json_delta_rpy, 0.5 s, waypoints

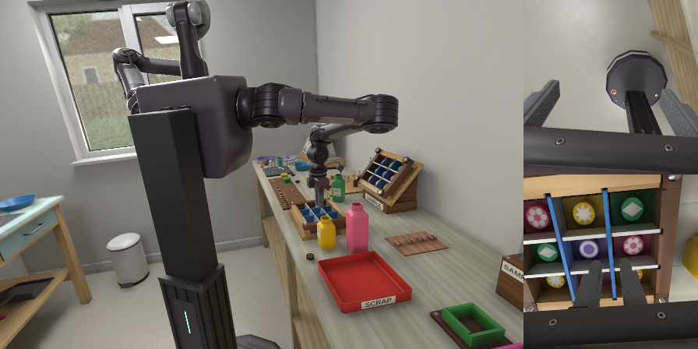R 367 -281 100, 0 0 -100, -85 -53 0, 19. L 443 256 406, 0 0 -100, 0 -100 0, 110. Base. Camera -612 -507 552, 86 42 -30, 40 -91 -10

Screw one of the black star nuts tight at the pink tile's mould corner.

{"right": {"position": {"x": 0.3, "y": 0.1, "z": 87.1}, "rotation": {"roll": 0.3, "pitch": -0.2, "yaw": -0.1}, "grip": 0.38}, "left": {"position": {"x": -0.6, "y": -0.2, "z": 0.2}}, "base": {"forward": -0.3, "left": 0.0, "turn_left": 0.0}}
